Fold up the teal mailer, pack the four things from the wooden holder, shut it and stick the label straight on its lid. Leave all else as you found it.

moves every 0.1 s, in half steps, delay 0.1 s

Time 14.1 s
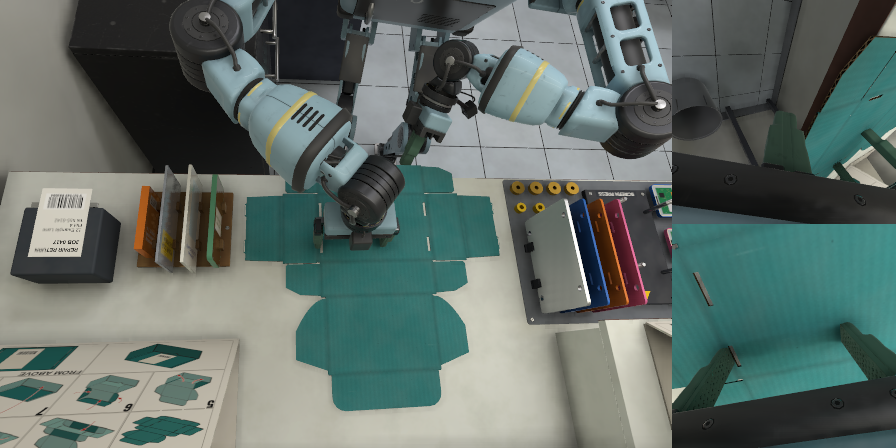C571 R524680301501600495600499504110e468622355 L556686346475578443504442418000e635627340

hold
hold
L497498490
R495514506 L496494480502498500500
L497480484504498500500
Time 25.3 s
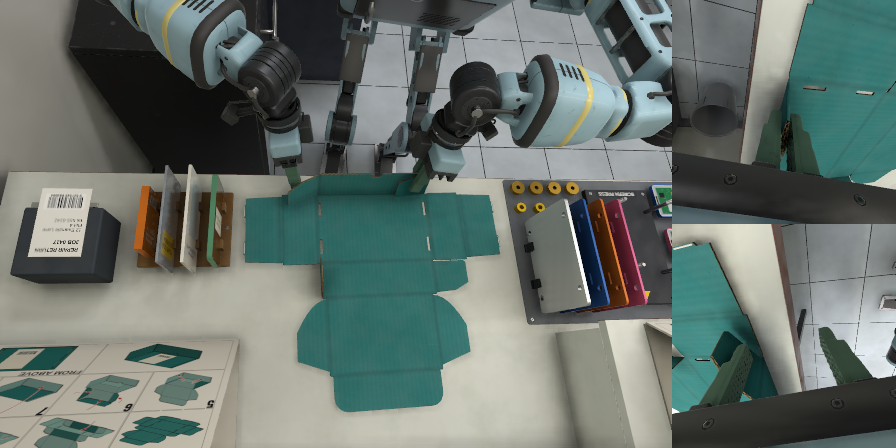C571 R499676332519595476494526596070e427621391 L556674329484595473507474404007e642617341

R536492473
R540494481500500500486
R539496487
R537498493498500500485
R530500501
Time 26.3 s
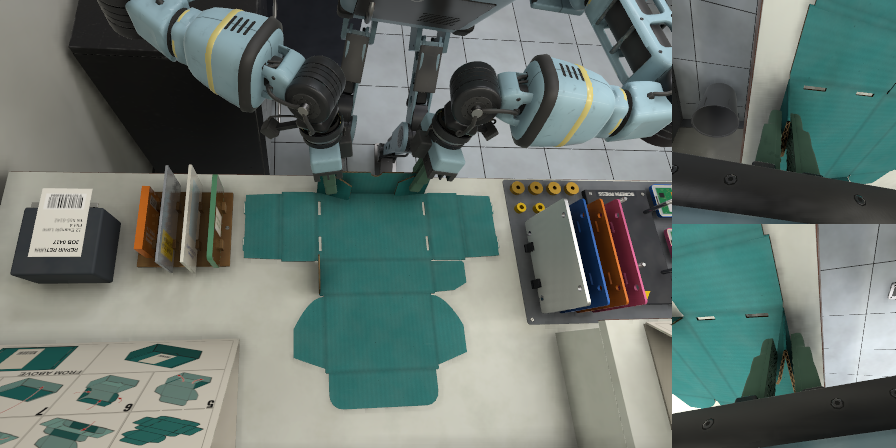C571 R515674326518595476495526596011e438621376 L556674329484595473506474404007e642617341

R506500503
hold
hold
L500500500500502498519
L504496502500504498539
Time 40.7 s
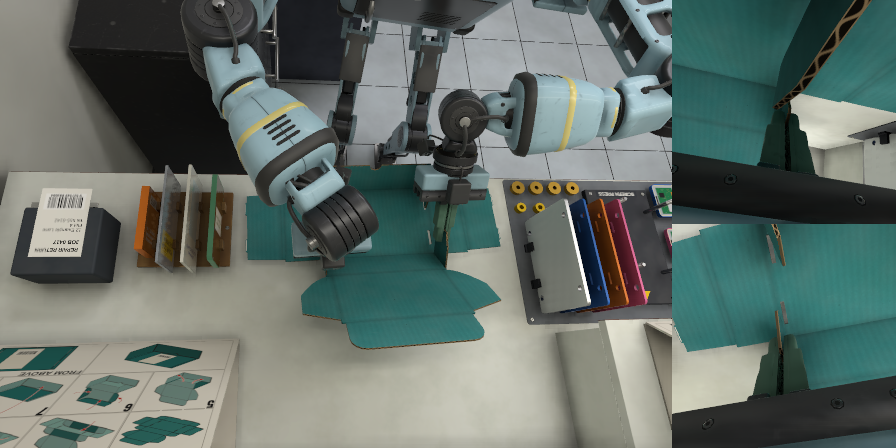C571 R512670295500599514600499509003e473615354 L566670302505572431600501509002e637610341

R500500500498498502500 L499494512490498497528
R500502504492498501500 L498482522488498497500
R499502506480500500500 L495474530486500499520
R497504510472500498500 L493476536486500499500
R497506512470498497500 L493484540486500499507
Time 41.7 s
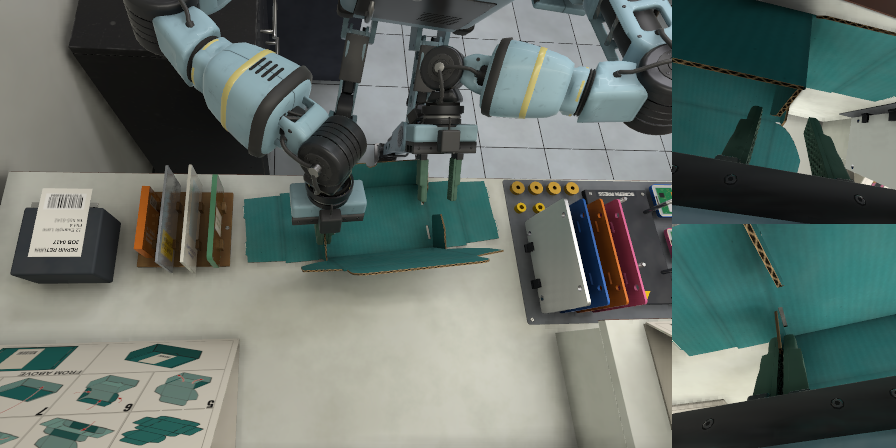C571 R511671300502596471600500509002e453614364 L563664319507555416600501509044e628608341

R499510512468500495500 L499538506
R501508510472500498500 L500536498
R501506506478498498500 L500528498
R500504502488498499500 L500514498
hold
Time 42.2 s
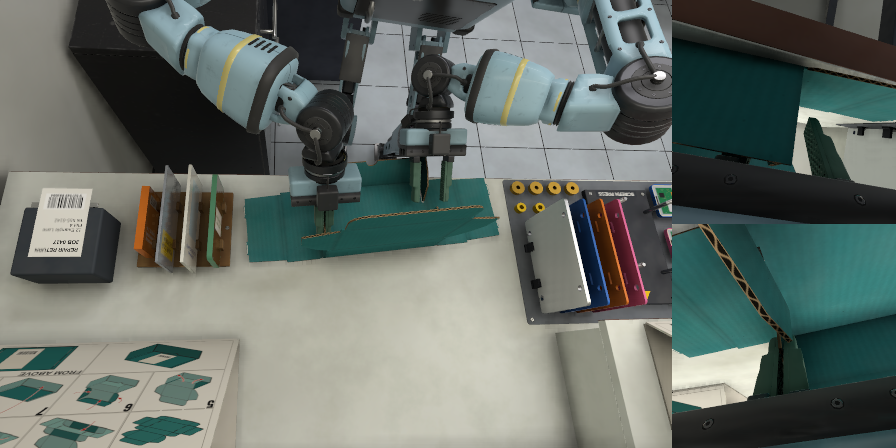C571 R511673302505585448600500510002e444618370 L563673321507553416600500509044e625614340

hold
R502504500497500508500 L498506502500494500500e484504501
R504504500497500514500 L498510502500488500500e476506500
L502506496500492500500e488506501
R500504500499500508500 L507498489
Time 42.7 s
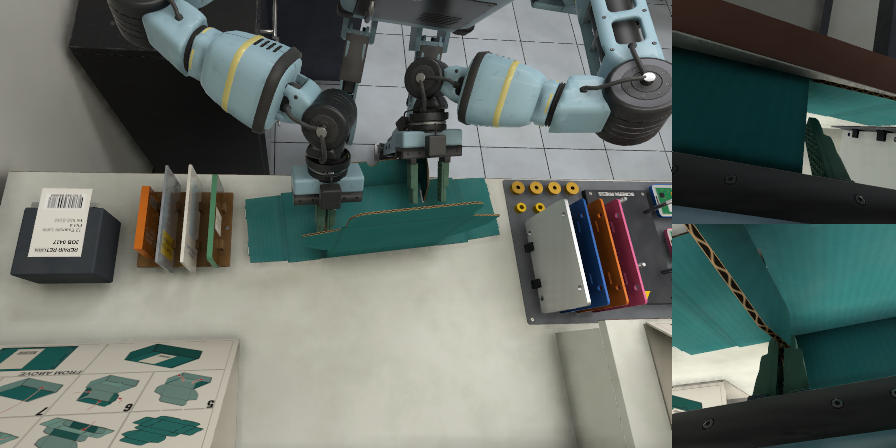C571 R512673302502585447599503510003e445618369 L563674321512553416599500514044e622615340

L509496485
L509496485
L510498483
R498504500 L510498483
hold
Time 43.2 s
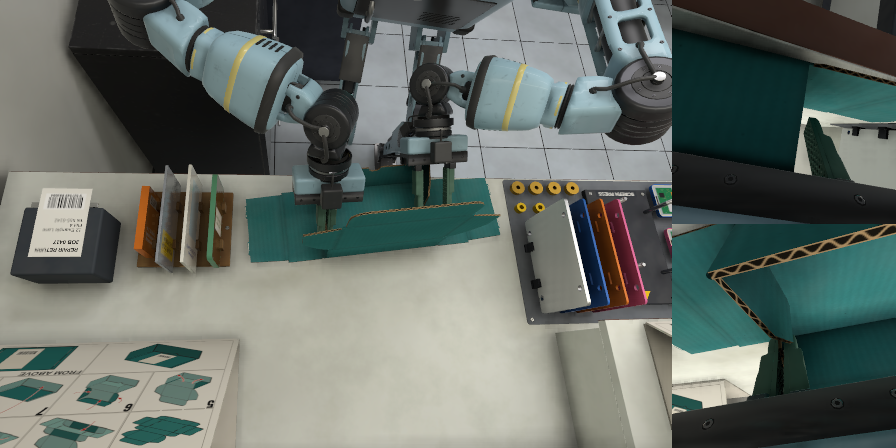C571 R512673302502585447599504509003e445617369 L565673317512553416599500515044e625615340

hold
hold
L498500496500500500478
R498504500501500506500 L499500492500500500460
L499500494500500500464
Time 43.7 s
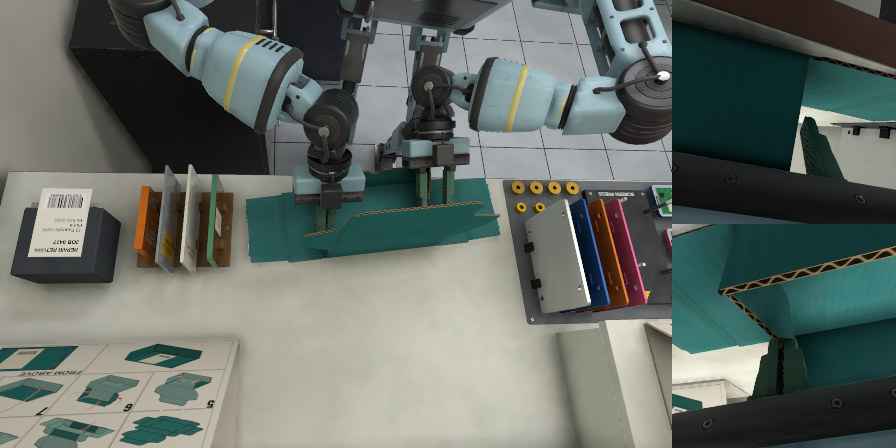C571 R512673302502585447599504509003e445617369 L565673316512553416599500515029e626614340

hold
hold
R498504500499500506517
R498502500
R498490500502498502500
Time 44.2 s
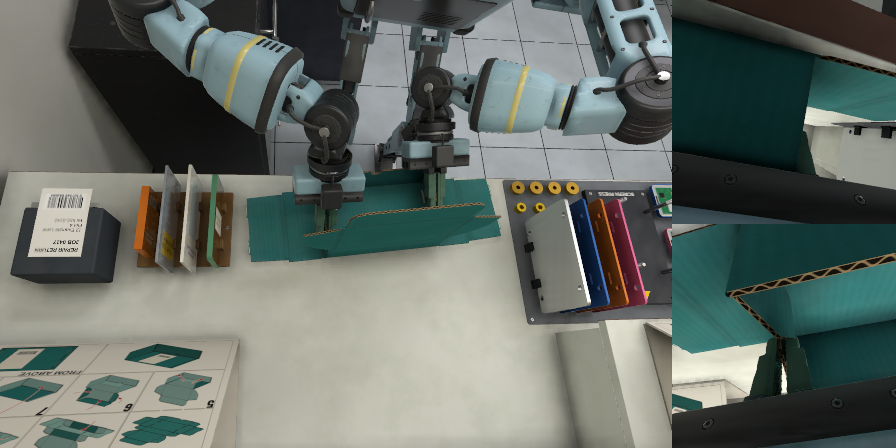C571 R512674302501585447599505510014e445617369 L565673315512553416599500515003e626614340

R496454504507494493500
R485424509512488481493e463468535
R455432510516486475500 L500502500
R425454506516486473481
R408472500516484473500
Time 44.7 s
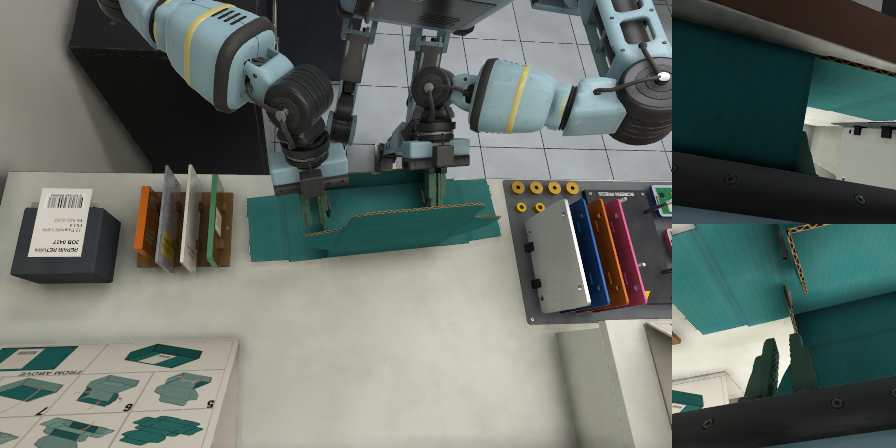C571 R505660304518588456598489518007e438613376 L565673315512553416599500515003e627615340

R404488498516484473500 L500502500500500502500
R408510496516486473500 L504502500497500514500e514500501
R414530493516486473500 L508502501496500528500
R431536490514488479500 L510502501495498534500
R455534492509490485500 L510502501495500532500
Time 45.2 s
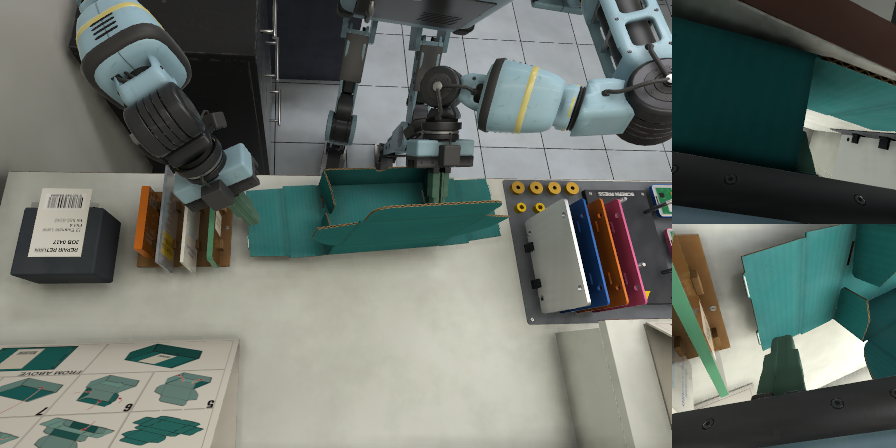C571 R480661303546585474588461528000e428619389 L566673316505553415598514515003e630615340

R494520499 L506502501496500520500
R526508504 L502502500500500504500
R532502505500500500500 L496500500501500488500e478490498
R526500504e502492496 L492500499502500474500
R530498507 L490502497505500468500
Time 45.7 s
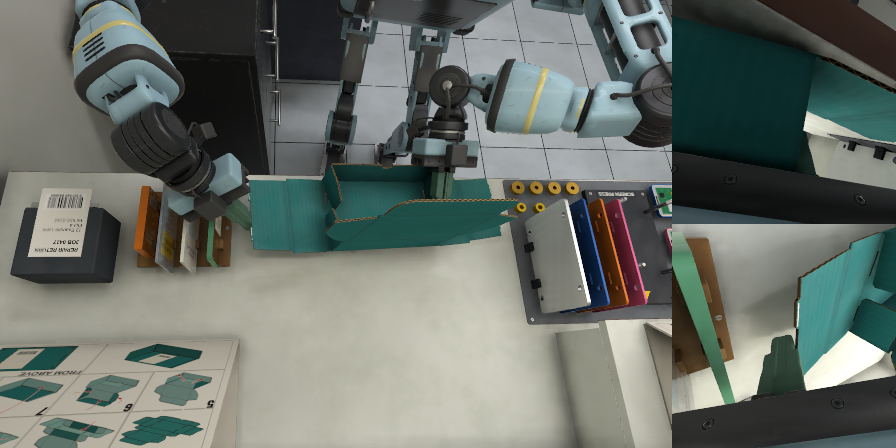C571 R481665303551583477585456529000e428622388 L567673316503552415597518514003e635617340

R540492507 L490502497505498470500
R549474508500500504500 L494502497502498482500
R559456509499502508500 L496502498
R565456512499504512500
R569464512497506516517
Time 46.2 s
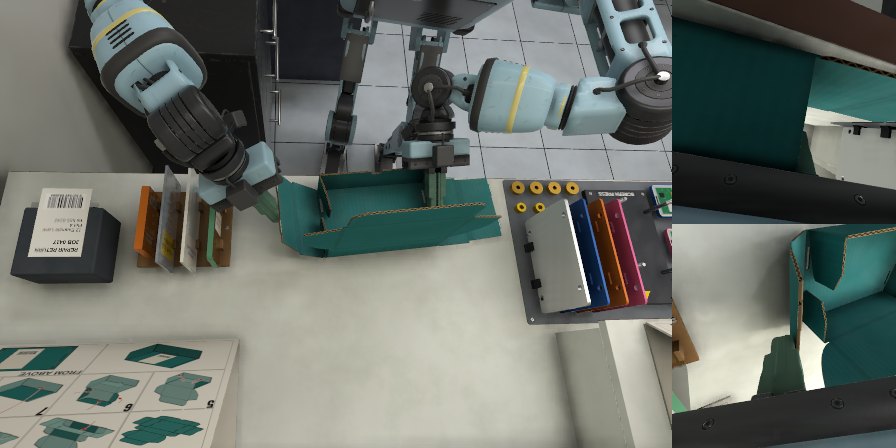C571 R493658306547585476587460528000e430619386 L566673316512553416599500515003e627614340

R561476509496506518500e525464472
R551490509496506518540 L500502500500500500500
R540510507497506516500
R530530507499504514533 L500502500
R524538502497504510500
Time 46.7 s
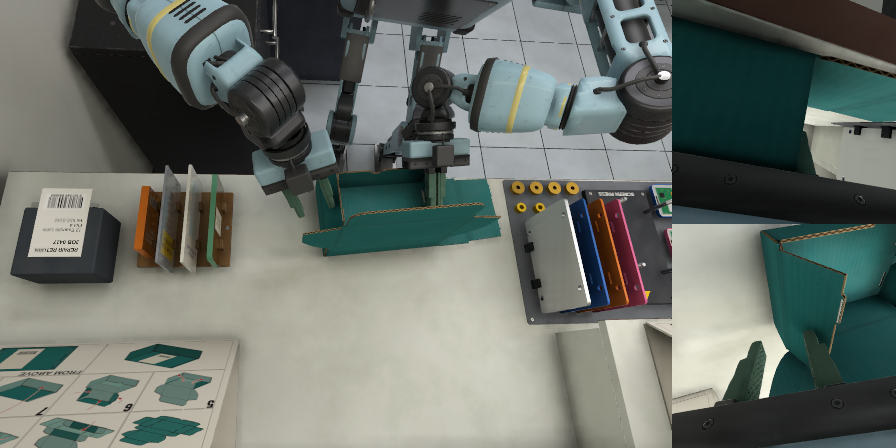C571 R508655308531591471594475524046e436611378 L565673316512553416599500514003e626614340

R520538498495502508515
R516538495494502505500
R517536493492502503482
R519530494488502503500
R518522496486502503481e505504494
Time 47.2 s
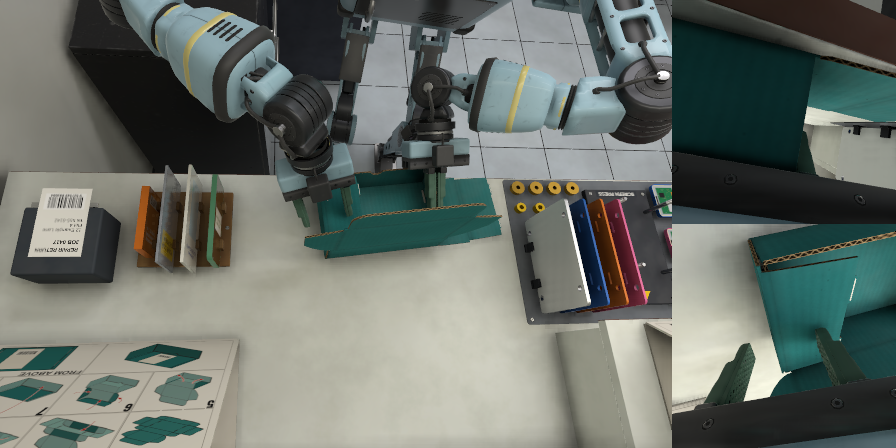C571 R513665307525590465596482523056e440614374 L565673316513553416599500515003e626614340

R512522495484502503500e502502498 Le496494500
R503534494481504506497
R497544494481508512500
R493546493483512515500
R495528494483510513500
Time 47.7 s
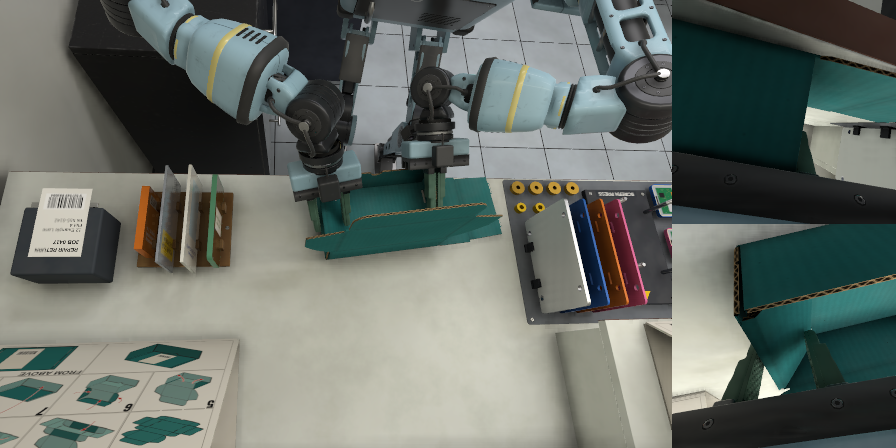C571 R515673306517584449598493520042e440616373 L565673316513553416599500515003e626613340

R494522495487508511497
R494514497492504505500
R492506497494502501489
R492500499494500499500
R494496499492500499491
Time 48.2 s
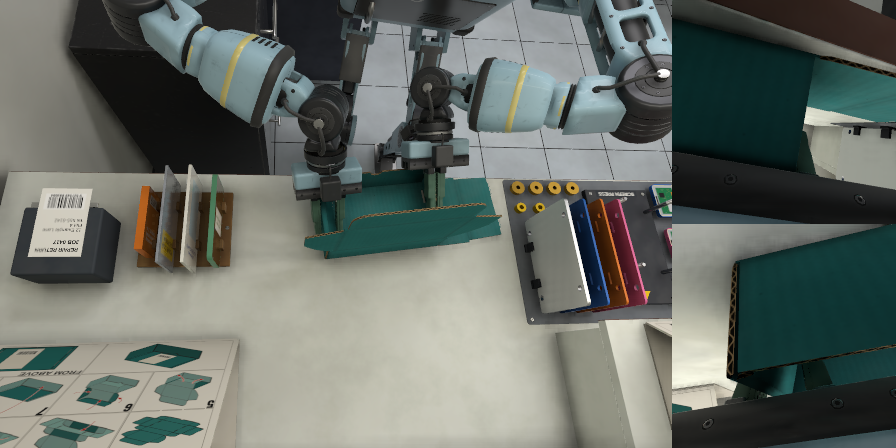C571 R514677305510580440599500516028e441620372 L565673316513553416599500515003e626613340

R492496497490500499500
R492496497492500499490
R492498497492500501490
R494498497494500501490
R494500497496500502491
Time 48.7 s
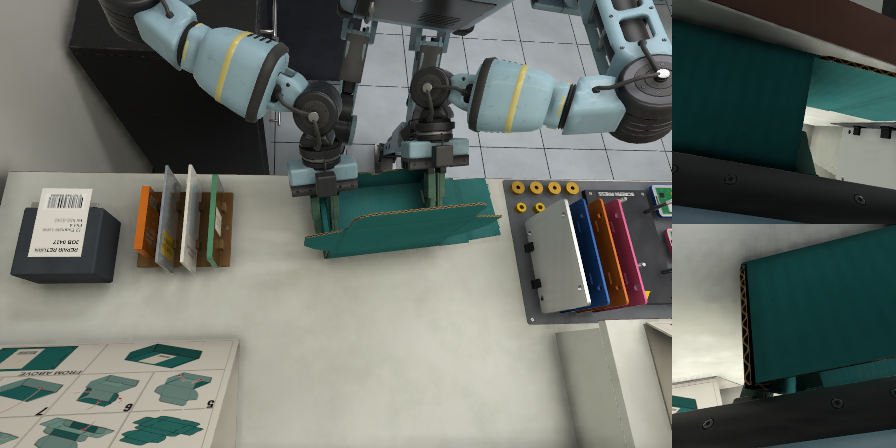C571 R512676305511575435599499516017e439621375 L565673316513553416599501515003e626613340

R496500498498500502492
hold
hold
R500504500
R500508500500498500497
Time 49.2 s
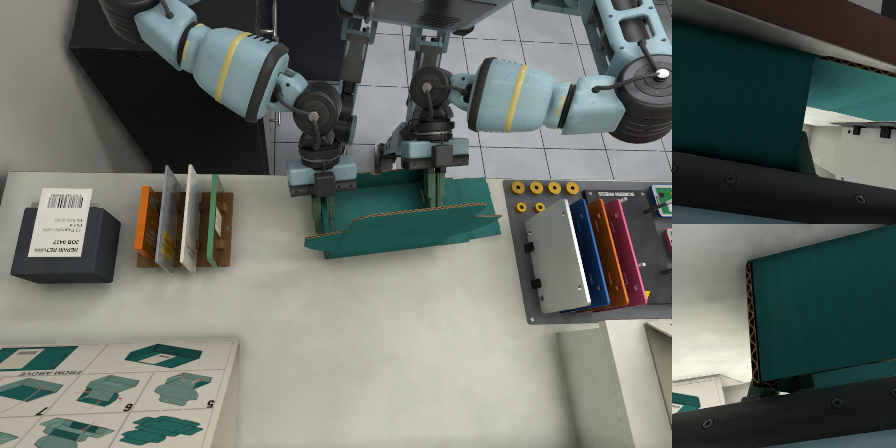C571 R511676305510575434599500515009e439621375 L565673316513553416599500515003e625613340

R498514500500498500505e498498502
R498520500
R498528500
R500532500
hold
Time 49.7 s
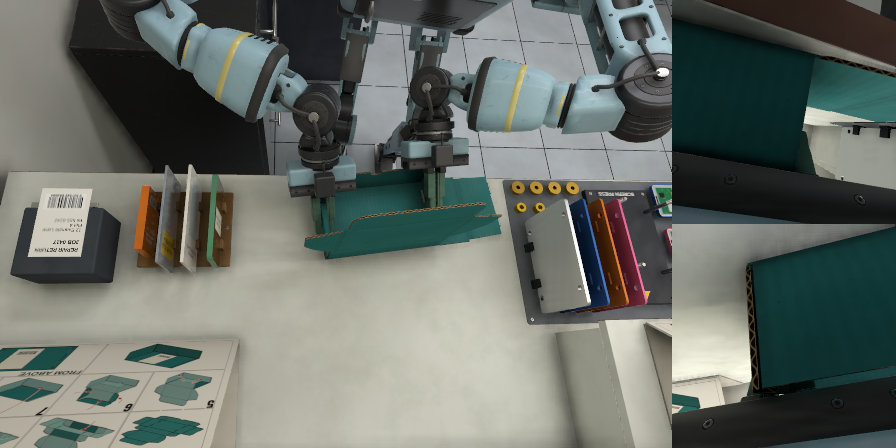C571 R511676305510574434599500514010e439621375 L565673316513553416599500516003e625613340

R498530500
hold
hold
R498532500
R498534500498496500510
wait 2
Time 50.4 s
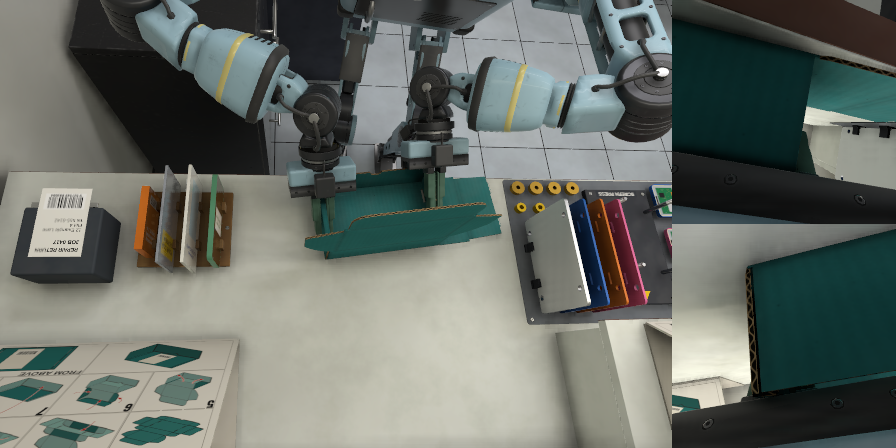C571 R512677305510575434599500515013e439621374 L565673316513553416599500516003e625614340

hold
R498526498496500500500
R498514498500500500500
R498500498506500501500
R497494494508500503500
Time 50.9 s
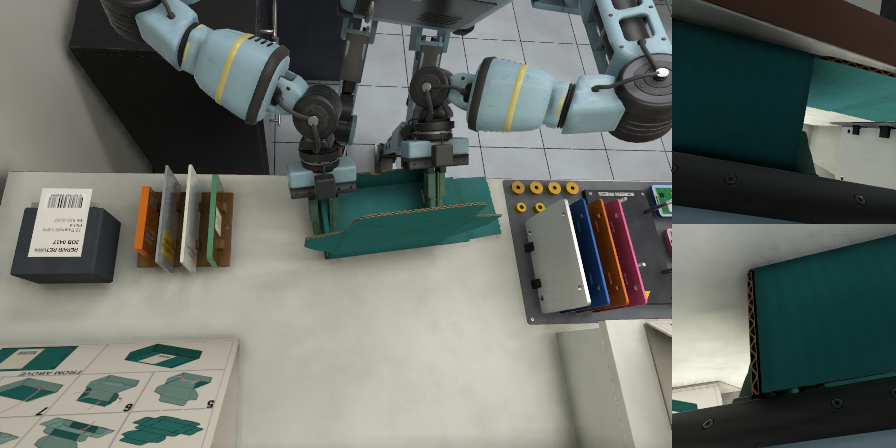C571 R512678305510578438599500515020e440621374 L565673316513553416599500516003e625613340

R499490492510498503500
hold
hold
hold
R500498500500500500481
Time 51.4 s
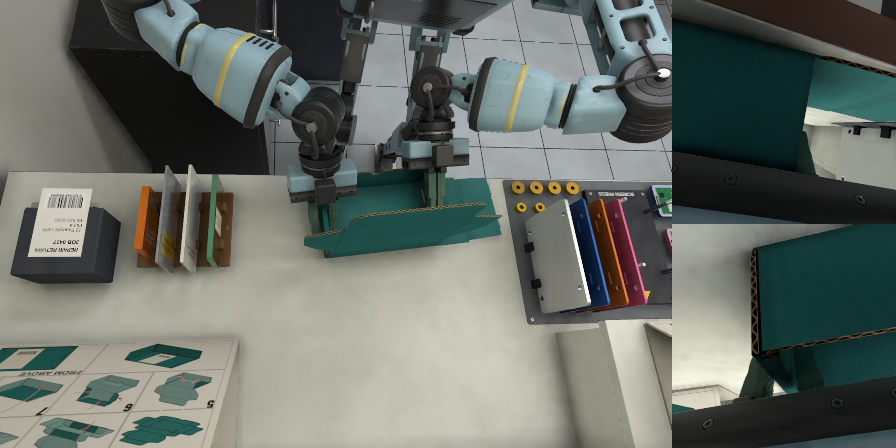C571 R511676304509582443599500516020e441618373 L565673316513553416599500515003e626613340

hold
hold
hold
hold
hold
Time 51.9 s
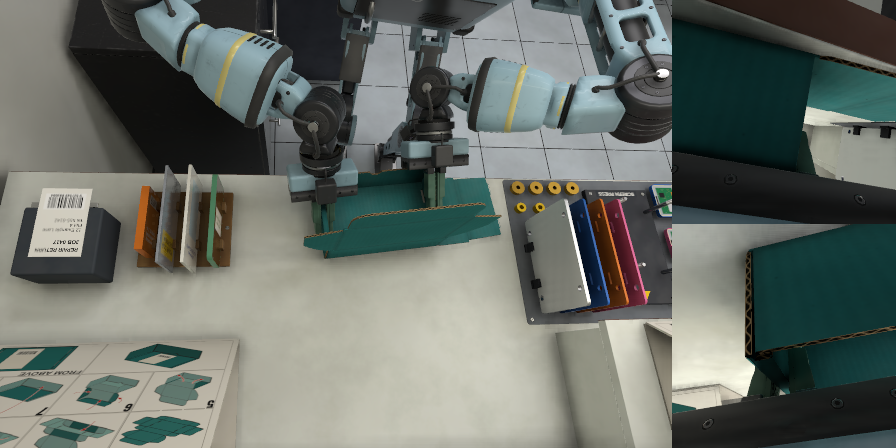C571 R511676304508582443599500515010e441618373 L565673316513553416599500515003e625613340

L502498498500502500517
L502490498504504502500
R500500500500498500500 L502454498519514514500
R496500500500500500500 L505422492536526525489
R475500488500504500500 L515428461545530532500
R452500474500510500500 L528458430545532532486
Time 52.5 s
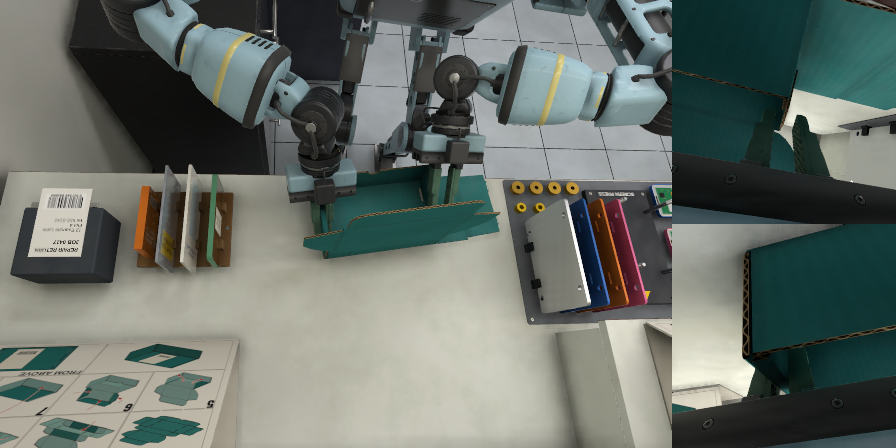C571 R511676304509582443599500515009e441618373 L566664315499565424599508506014e639608342

R441502467500512500500e482494517 L549492426545534534500e628518547
R439502467500512500500 L563518443543532534500
R439500469500512502500 L561526469536526529500
R442500471500510500500 L549528490526518522500
R461500483501506486500 L526520498513510513500
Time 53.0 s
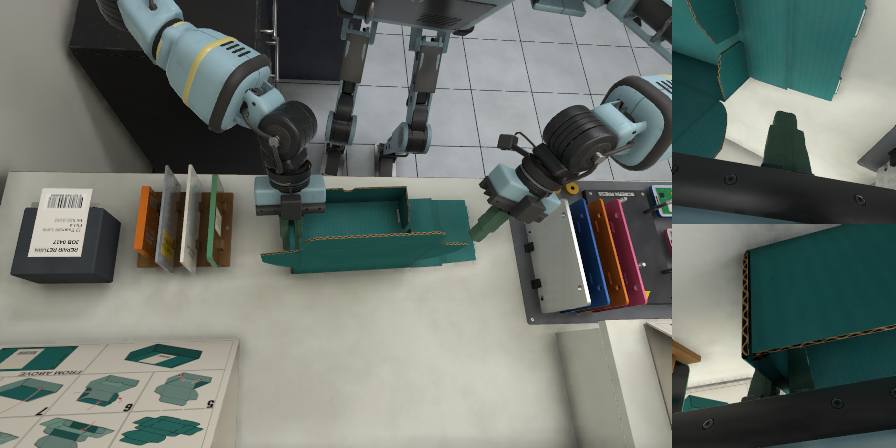C571 R496676296503582443600500506009e437618377 L579662300460583462591539488000e670613354

R484500495502502472500
R492500499501502466500
R494500499501502468500e477508530 L498500500
R498500500502500480500 L484502501
R502500500500498496500 L470504499
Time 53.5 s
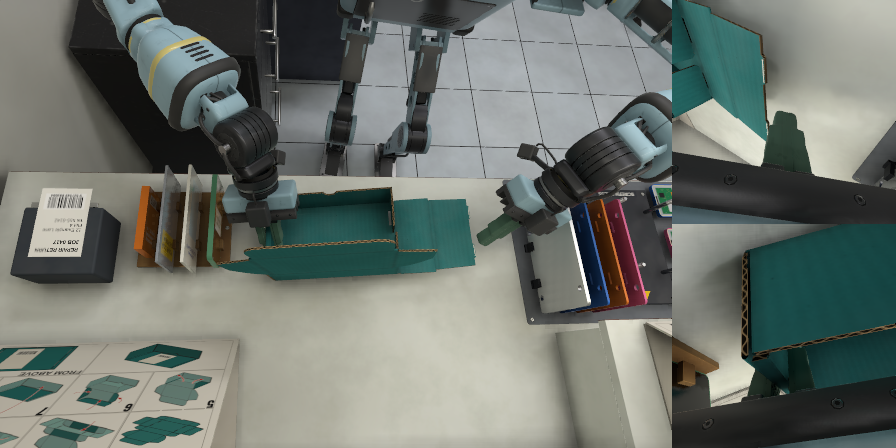C571 R489676294520580443597477502009e431621384 L582664300453583468588545486000e674616356

R502502500499500514500 L470504499
R504500500498500528500 L474498500
R510500501499500532500 L470496499
R510500501499500530500 L462492499500500498500
R506500501498500518500 L450474500500500496500
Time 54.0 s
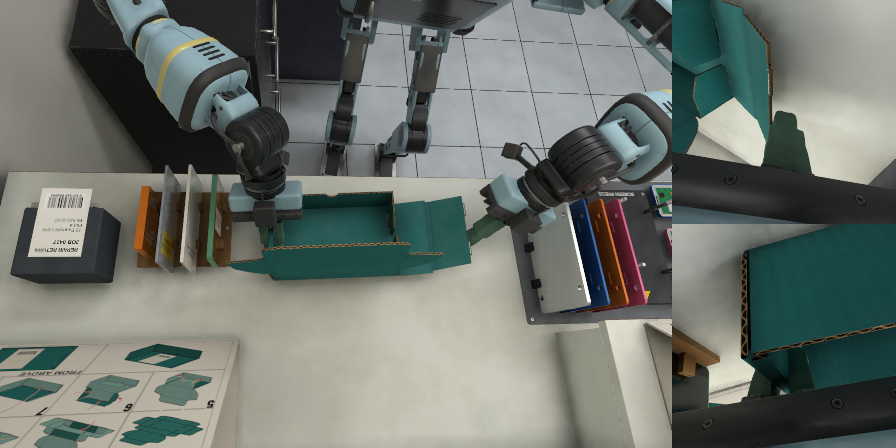C571 R490676294508582443600492502009e434619380 L575664300454583468589544486000e668616352

L440456501501498494500e442464473
L432454500501496488500e426456469
L430462500501494484517e414454472
L436474498500494482500
L446488499500494482537
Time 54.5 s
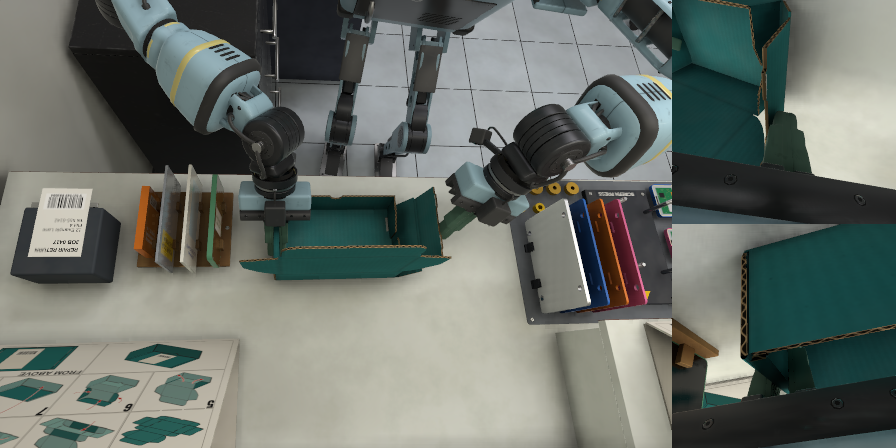C571 R491676294501582443600500502009e436619378 L559655300462587468593536490003e651607345

L458512500499494484500
L468530499499494486530
L476536496499496490500
L480538494497498492515
L485538493495498492500
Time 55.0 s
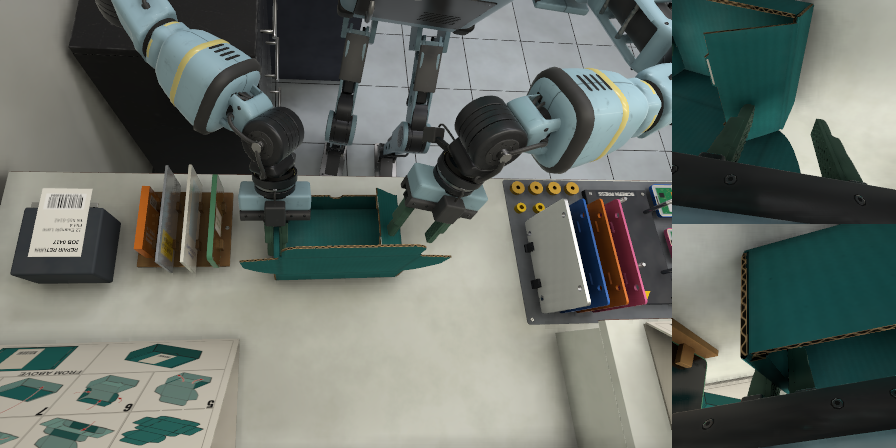C571 R491676294502582443600500503009e436618378 L548658299477591466597522495060e633604342

L485536491493498493482
L485528491488498495500
L483522490486498497483e476498500
L491524491484496495500
L499530494483494488496
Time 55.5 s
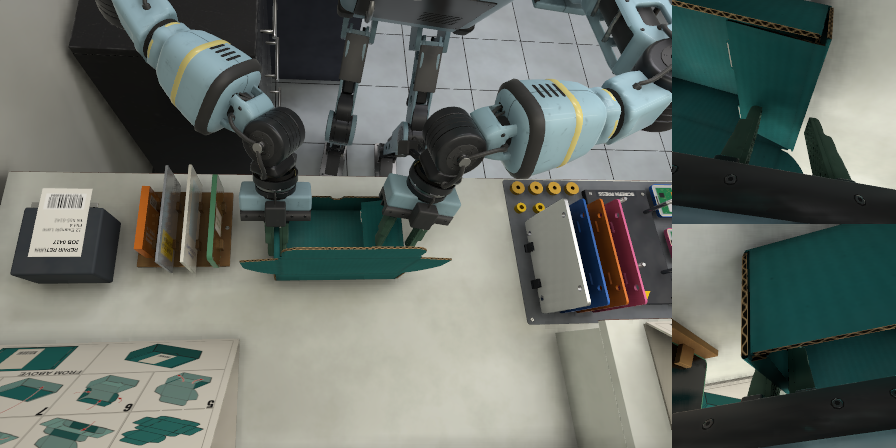C571 R491676294501582443600500502009e436619378 L543666297483589457598517495045e626606341

L504534496481492484500
L506536497483490482500
L506532497487490483500
L508524497489492487497
L508514499493496493500
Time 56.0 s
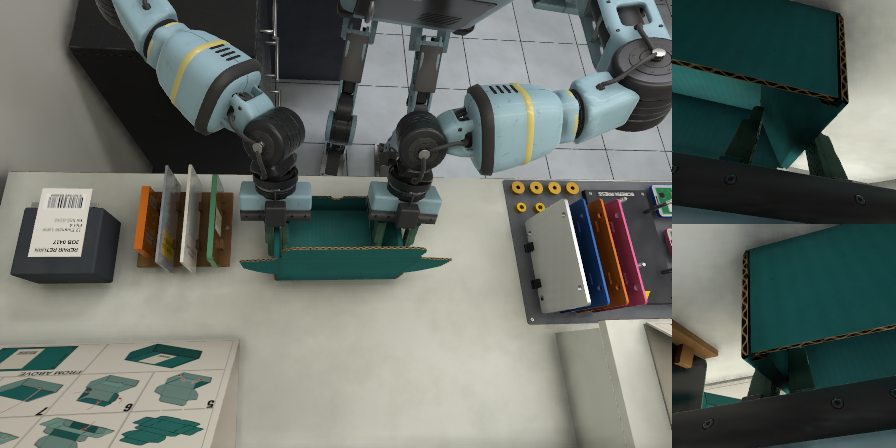C571 R491676294501582443600500502009e436619378 L543674296498582443600503501041e617608341

L506506501494498497490
L506502501494498499500
L506498499492500499490
L508496499492500499500
L510496499492500497490
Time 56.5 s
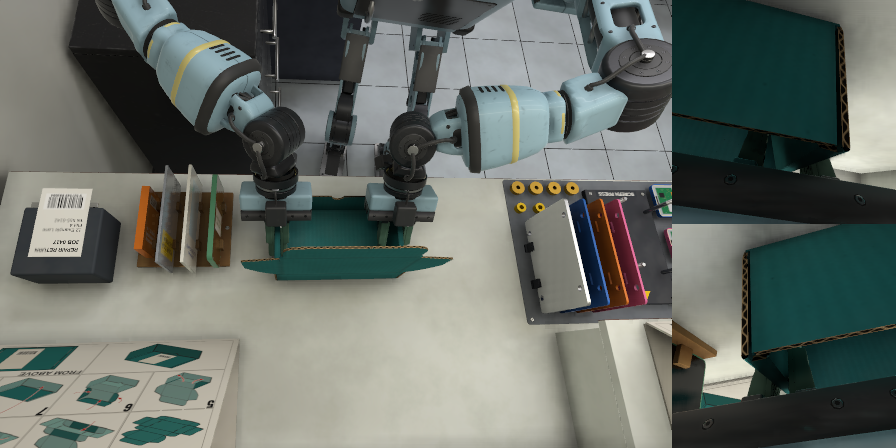C571 R491676294502582443600499502009e436619378 L545676295501578438600501503025e616608341

L510496499492500497490
L508498499494500497490
L506500499496500498491
Le494494499
L502498500500500498496
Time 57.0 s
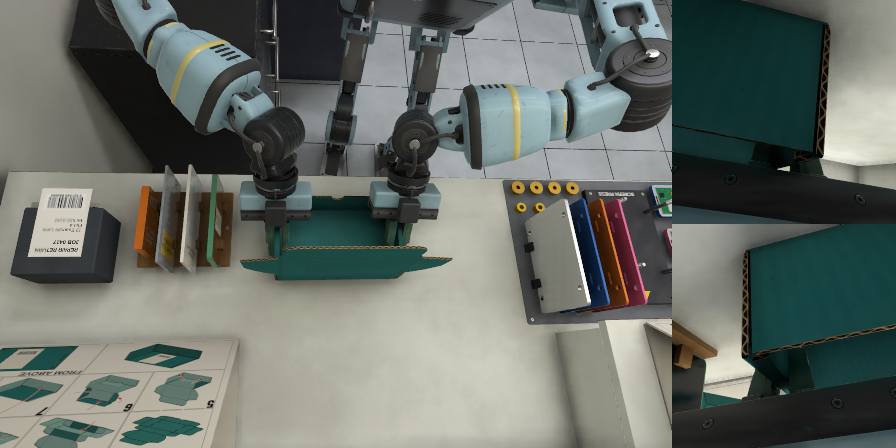C571 R491676294501582443600500502009e436619378 L546676296501575433600501503011e617608341

hold
hold
L500498500500502500518
hold
hold
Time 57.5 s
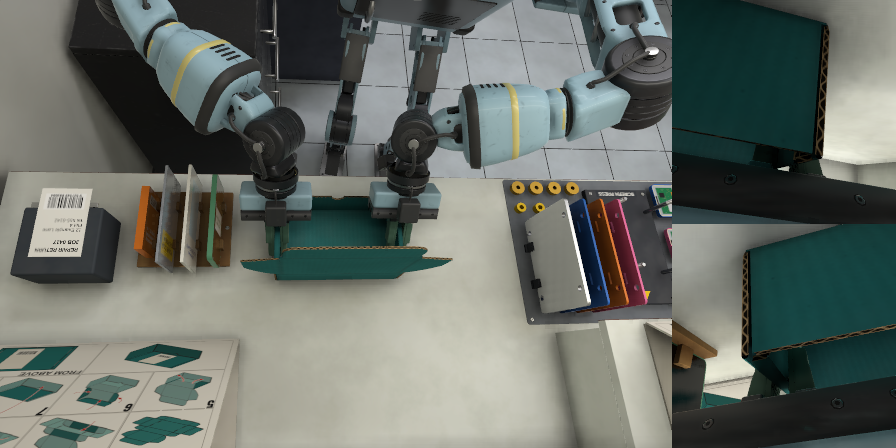C571 R491676294501582443600500502009e436618378 L546676296502575433600500503018e617607341

hold
L498500500500500500500
L496502502504498500500
L494504505510496501491
L498502504504496500500
L504498500496498500481
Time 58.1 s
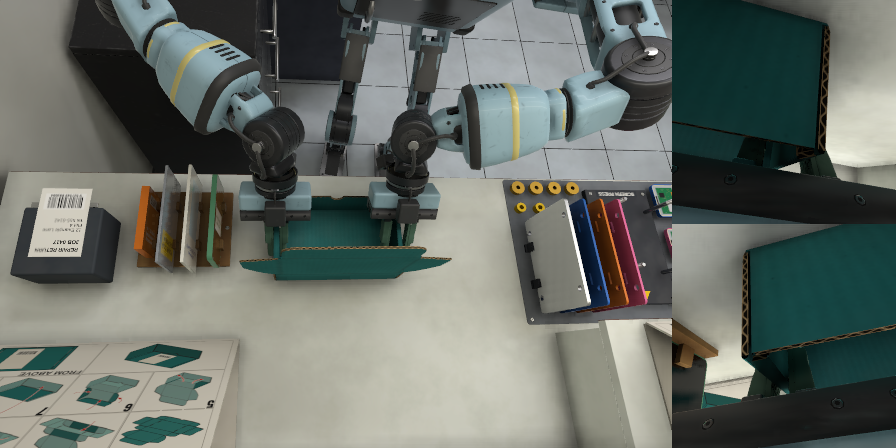C571 R491676294501582443600500502009e436618378 L546676296502577436600501504026e616607341

L506498501494500499500
L504498500494500499500
L502498500
L502498500498502500497
hold
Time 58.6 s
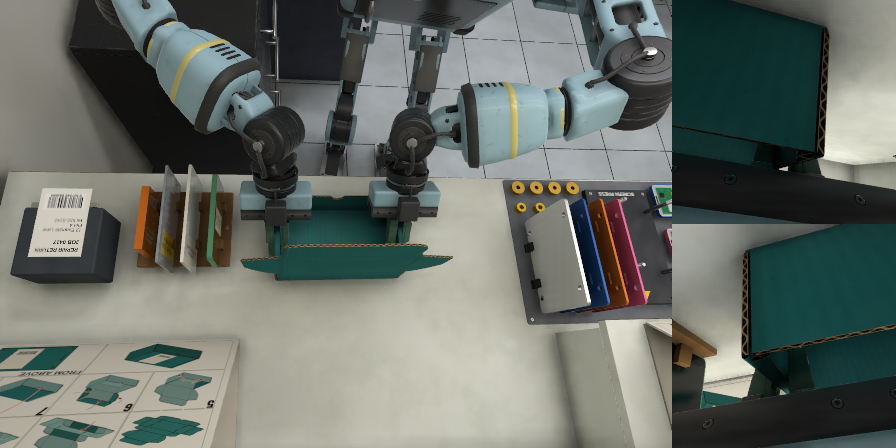C571 R491676294502581442600499502009e436619378 L546676296503575434600500505009e616607341

hold
L500504500
L500508500
L500514500
L500520500498500500500
L500528500
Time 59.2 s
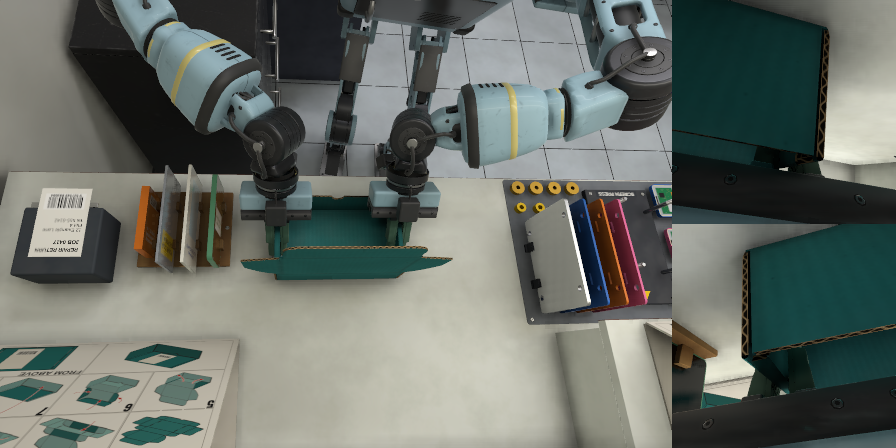C571 R491676294501582443600500502009e436618378 L546676296503575434600500505009e616607341

L500532500e494508499
L502532500500500500504e494508499
Le496516498
Re502492498
hold
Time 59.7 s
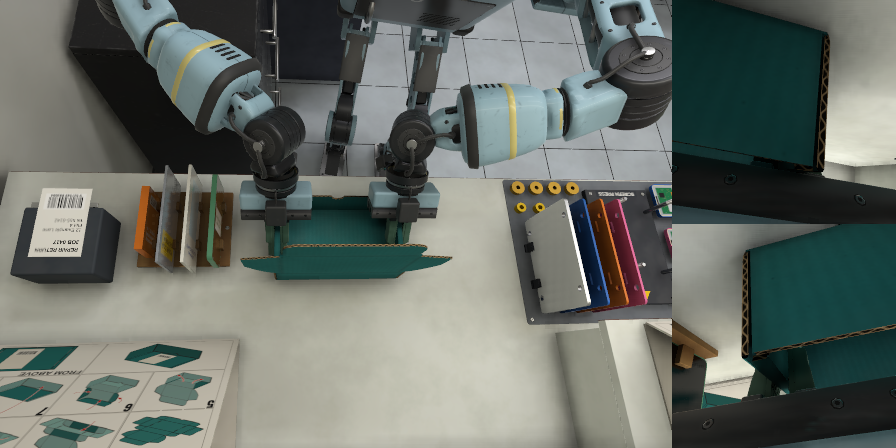C571 R491676295501582443600500502009e436619378 L546677296503575434600501505010e616608341

hold
hold
L500530500
L500532500498500498510
hold
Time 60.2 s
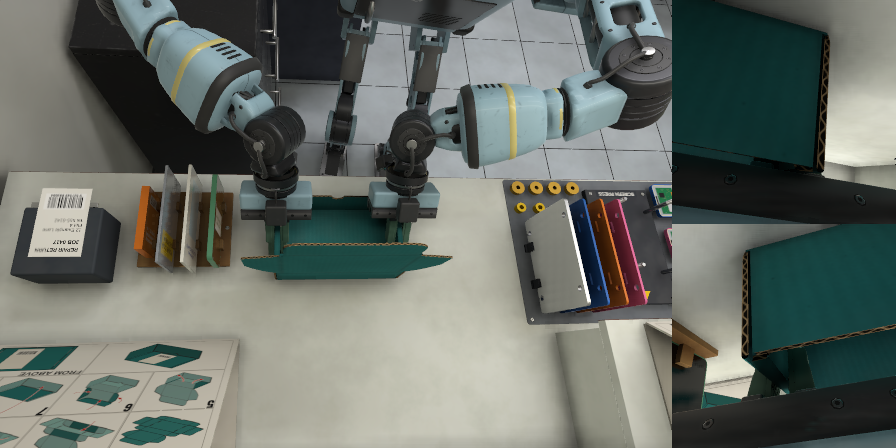C571 R491676295501582443600500502009e436618378 L546677296503575434600501505009e616608341

hold
hold
L502524498496500498500
L502512498500500498500
L502500496504500498500
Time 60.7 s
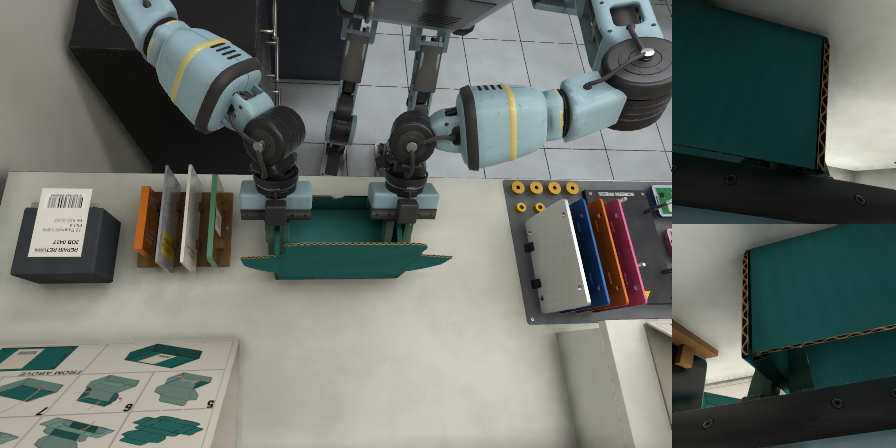C571 R491676295501582443600500502009e436618378 L546677297503577436600500505019e616608341

L503492494508500501500
L501490494510500501500
L500494498506500501500
hold
L500500500
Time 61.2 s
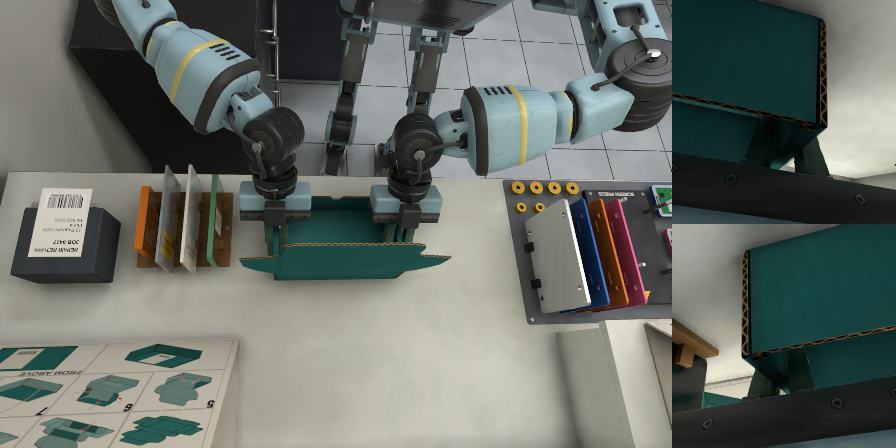C571 R491676294501582443600500502009e436618378 L546676296503582443600500505019e617608341

hold
R500500500500498500517 L500496502
L499476506
R500494502 L499456512e505466506
R499462508506500501500 L501448516500502500500
R497428514514502501500 L503448514502508498500
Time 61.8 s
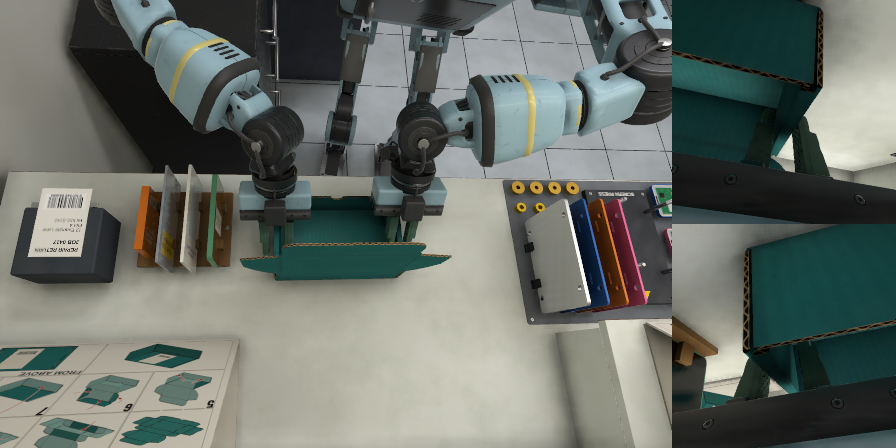C571 R491675295502582443600500503026e436618378 L546669298502582442600500505019e618604341

R488416517524502504500 L511448511504538498500
R478422520536500503500 L519452508506568499509
R460444521540498503500e508462499 L528458502506578501500e605488511
R440468523538498503500e502474504 L532466501504576500521e597484518
R430486522534500501500e500488504 L534472499504572498500e587494520
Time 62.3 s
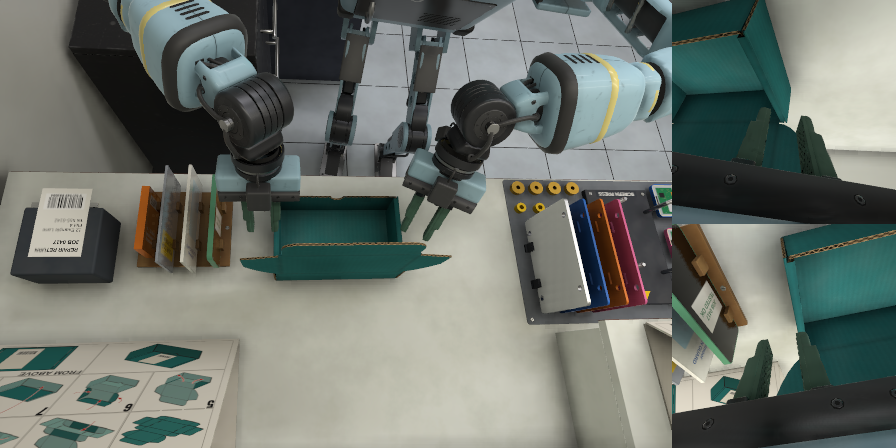C571 R484656300501595468600501504026e437607378 L551656300476584451590500456035e635598344

R432494518532500501500e502496498 L534478497504566498500
R436498515530500503500e504498496 L537480493504564498513
R447498511526500502500e507498493 L537480493504562498500e546542506
R457498510520500502500e507498493 L537482495504562498500e530566497
R469500509514500501500 L535484495504560498507e515566493
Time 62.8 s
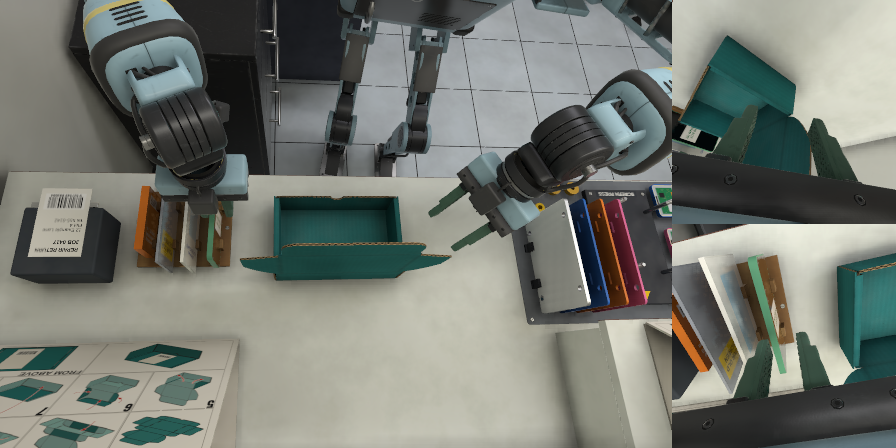C571 R467654305501600495600499505026e438605378 L561650299454586477548502412053e654602347

R486502505 L533488495504554498500e504538496
R496500500502500502500 L522490496502542500500e494514495
L510492499500522500500
hold
hold
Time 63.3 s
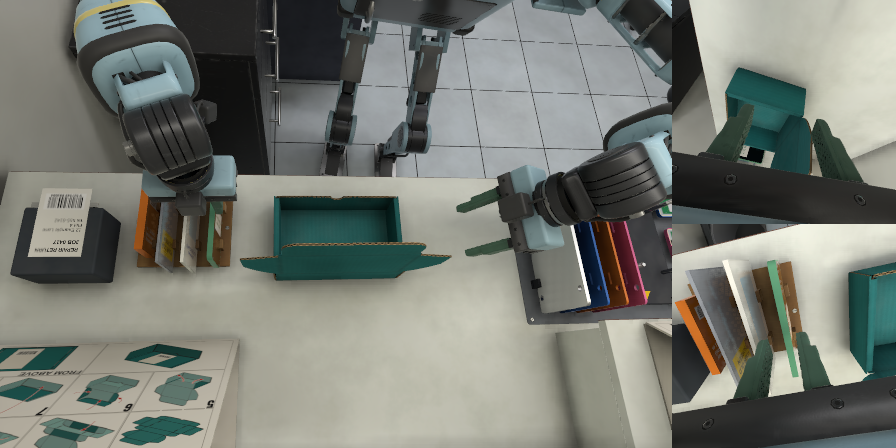C571 R465654306500600500600500505026e438605377 L567647298450586498512504401060e655611346

L500500500500500500500
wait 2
R502530502500502500500
R504558504500504500500
R502560504500504500500
R502542502500504500500
